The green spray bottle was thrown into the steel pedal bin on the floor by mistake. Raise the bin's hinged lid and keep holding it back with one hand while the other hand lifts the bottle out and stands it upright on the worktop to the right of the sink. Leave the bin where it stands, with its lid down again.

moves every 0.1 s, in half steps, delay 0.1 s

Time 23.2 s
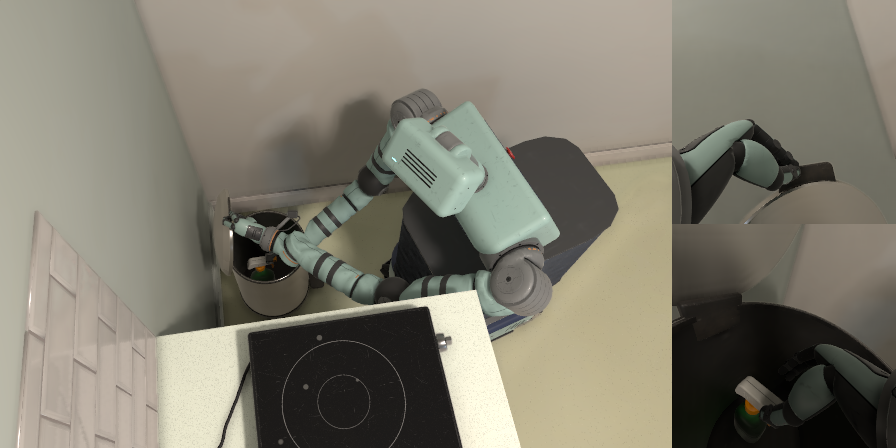C563 R458924436461590478467509594041t513514605i518567606m504569605e538849460 L443839427438544565572565525000t514470604i517464603m502459605e548822366

R488534495t500496500i500502500m500499500
R491532498
R494526500m500501500
R498516499
R499506498
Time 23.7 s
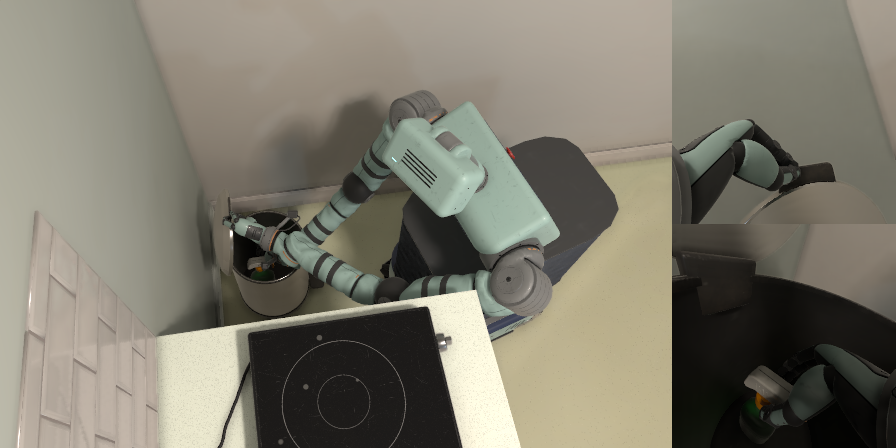C563 R455933435461590478467509594045t513511605i518569606m504568605e528845453 L443839427438543565572565525000t514470604i517464603m502459605e548822366

R500500500
Lt499491497
hold
Rt500506500i500495500m500495500
hold
Ri500495500m500495500
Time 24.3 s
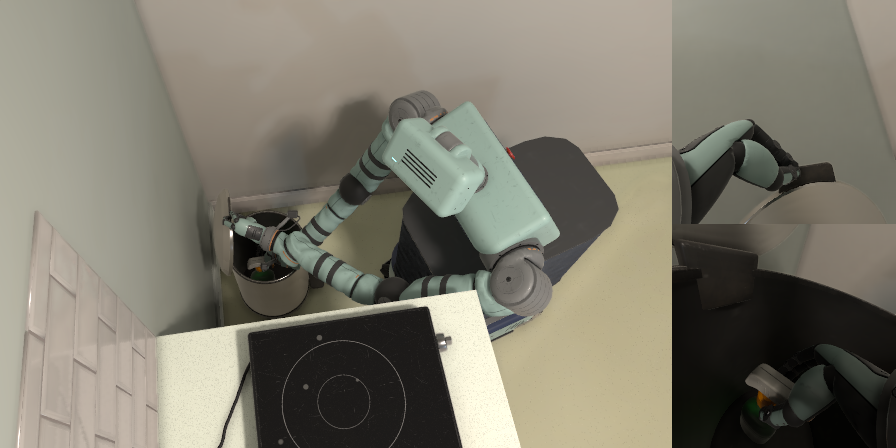C563 R455934435462590478467509594041t513512605i518567606m504566605e527845452 L443839427438543565572565525000t514470604i517464603m502459605e548822366

Rt500505500i500494500m500495500
Rt500504500i500494500m500495500
Rt500504500i500494500m500495500
Rt500505500i500499500m500495500
Rm500495500 Lt498491497i500502499
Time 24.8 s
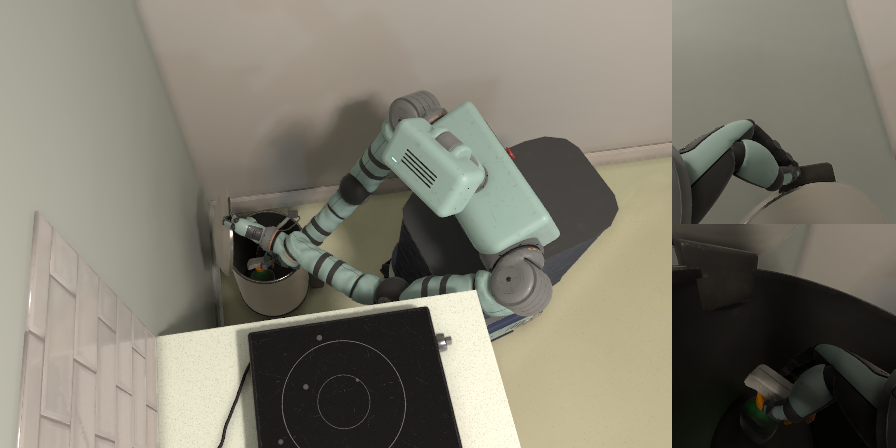C563 R455934435462590478467509594027t513519605i518559606m504559605e527845452 L443839427438543565572565525000t514470604i517464603m502459605e548822366

Rt500505500m500495500
Rt500505500m499500500
Rt500506498i500494499m500498499
Rt502519493i499485496m500493497
Rt503530486i499477492m501487495
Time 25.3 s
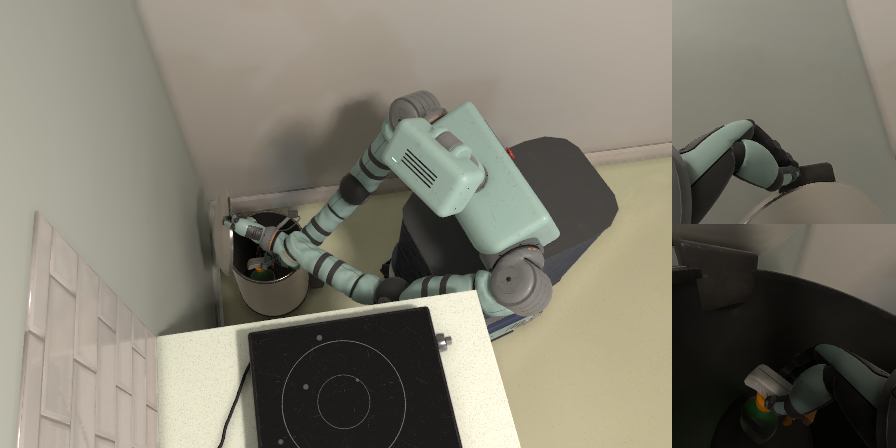C563 R455934435462590478467509594022t513524605i518559606m503557606e527845452 L443839427438543565572565525000t513470604i517464603m502459605e548822366

Rt504533483i499476490m501486494
Rt504533484m501485494 Li499505498
hold
hold
Rt504533483m500486494
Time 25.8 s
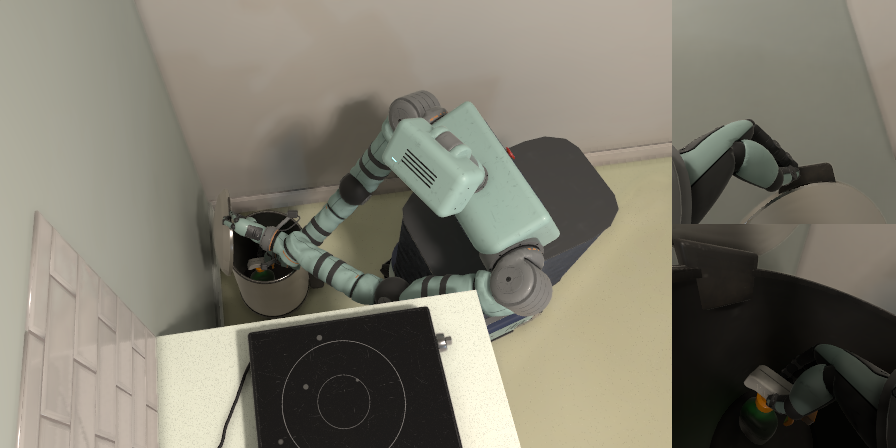C563 R455934435462590478467509594018t512525604i515556605m504555605e527845452 L443839428438543565572565525000t513470604i516464603m502459605e548822366

hold
hold
hold
R502492501
hold
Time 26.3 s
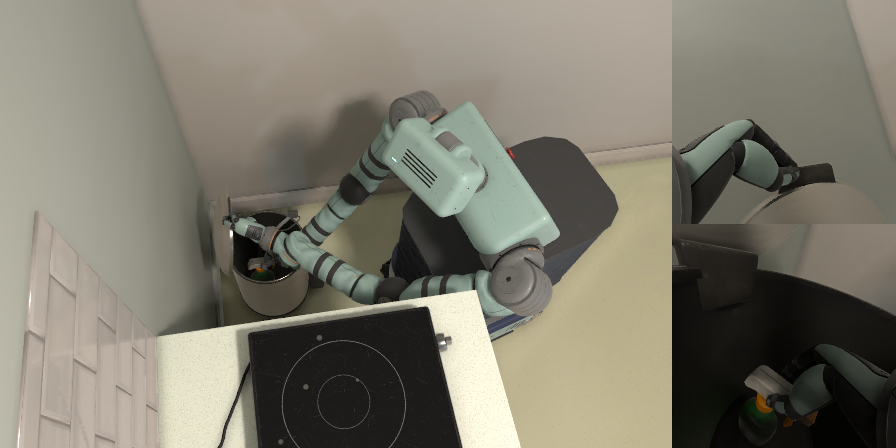C563 R455934435462590478467509594018t512525604i514556605m503555605e527845452 L443839428438543565572565525000t513470604i515464603m502459605e548822366

R502492499
hold
hold
R502488501
R502482501500496500500 Lt498491497i501505498
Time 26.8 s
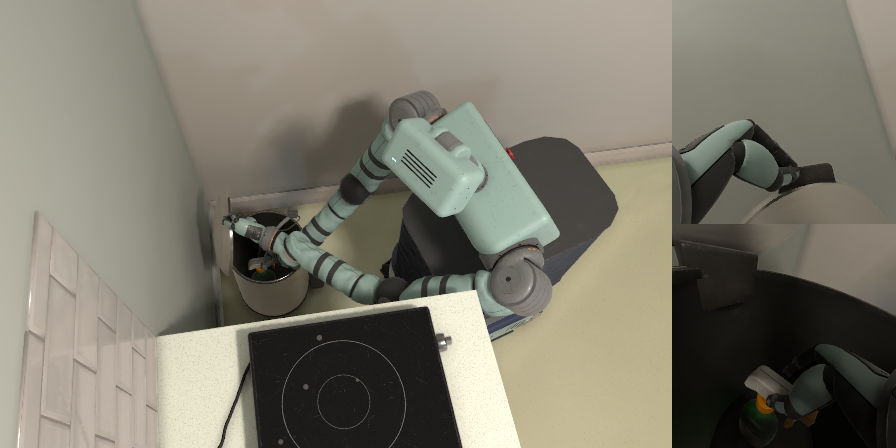C563 R455934435462590478467509594018t512525604i514556605m503555605e528845453 L443839428438543565572565525000t513470604i515464603m502459605e548822366

R502474501500490500500
R502464501501486502500
R502454501501482502500
R503442503501480502500
R502436506501480502500t503533483i503477491e521508550
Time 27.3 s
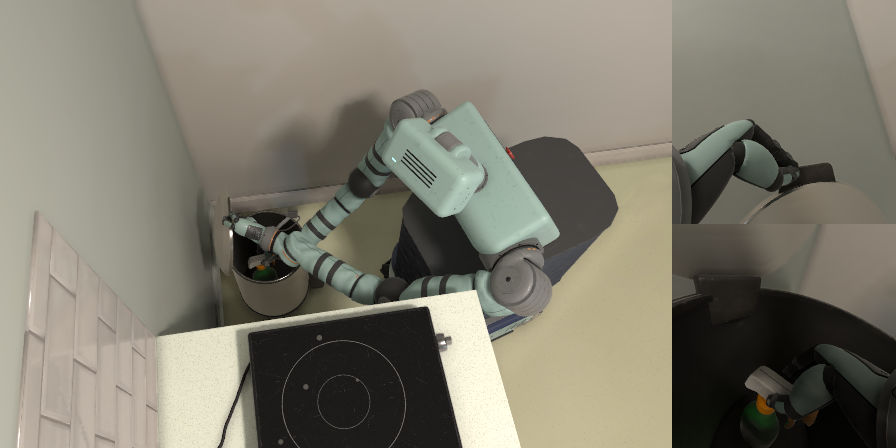C563 R455925435464590474456509589018t512525604i514556605m503555605e537849464 L443839427438543565572565525000t513470604i517464603m502459605e548822366

R500432506499482502500e515502550
R498426507499482504500e516502545
R496420509500482506500i494482493m500484493e514500544
R497418511500484506500t510533484i493486494e511498541
R496416509498486507500e506494540
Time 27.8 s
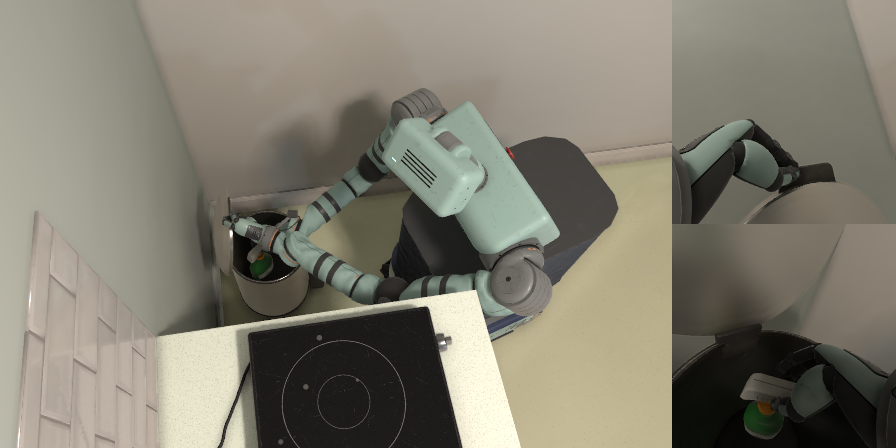C563 R455906437467588467441507580017t505525603i521553605m503557606e542850477 L443839427438543565572565525000t513470604i517464603m502459605e548822366

R495416512498484507500t513533484i497482492
R496416516498482507500
R497418519494482510500
R500418523493482512500i499479492e499480560
R501418529493482512500
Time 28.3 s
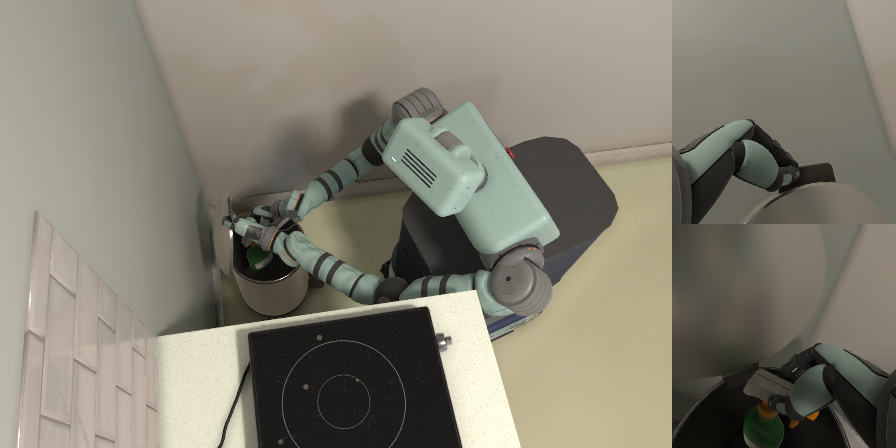C563 R453884441466585459428505569018t511525604i518556605m502555605e544846492 L443839427438543565572565525000t513470604i517464603m502459605e548822366

R504418530493482512500 Lt497492498
R507416527492488510500e503474553
R512416524494494508500e502478539
R515416519498502507500e501488520
R517414516499508504500e497496505
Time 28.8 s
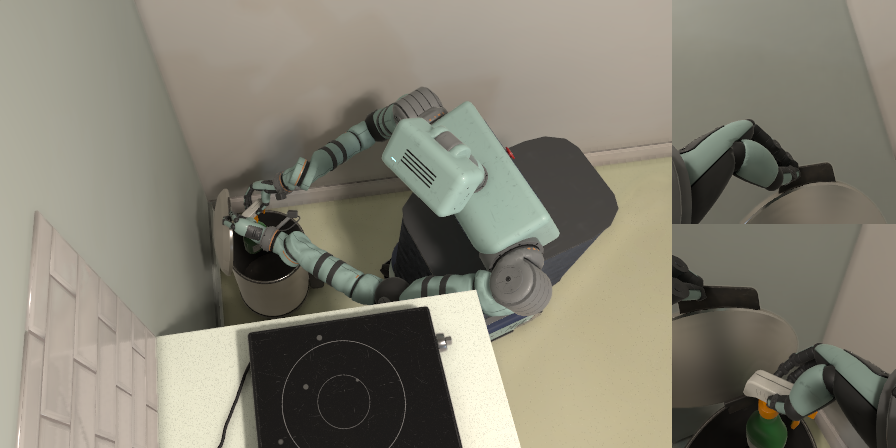C563 R455862448464579450421502561018t512525604i521555605m502555605e546840505 L443839427438543565572565525000t513470604i517464603m502459605e548822366

R517414516501510502500e495500495
R517416518501510502500t508534483i496478491e491504488
R517428525500512500500e493506487
R517442535502516499500e497506490
R518458547502520499500e507504496
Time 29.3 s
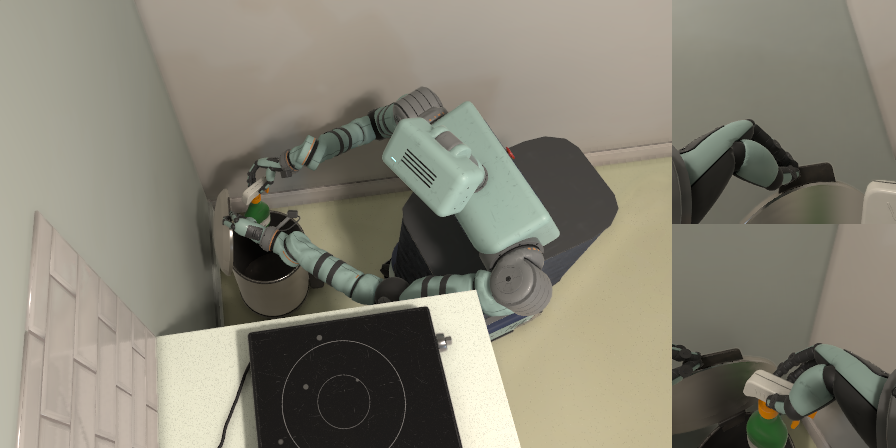C563 R459843453459579454426501567018t513524604i522555605m502555605e545841504 L443839427438543565572565525000t512470604i517464603m502459605e548822366

R520474559502522499500
R517486566502524499500
R516490568501524498500i494477490
R516494562501522498500
R514494552502520499500e519498508
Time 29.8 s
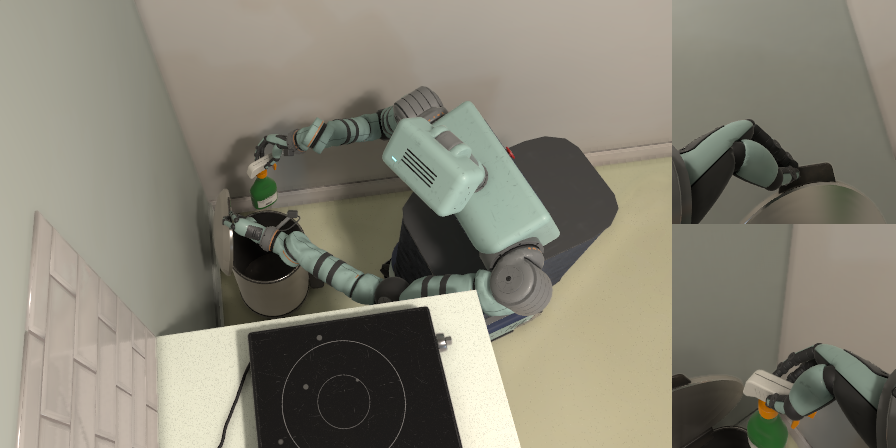C563 R464837472451580465442501582018t513525604i518556605m502554605e552841504 L443839428438543565572565525000t512471605i517464603m502459605e548822366

R510494537502514499500i501478491e510498508
R506494523502508499500
hold
R502496501500502500500
hold
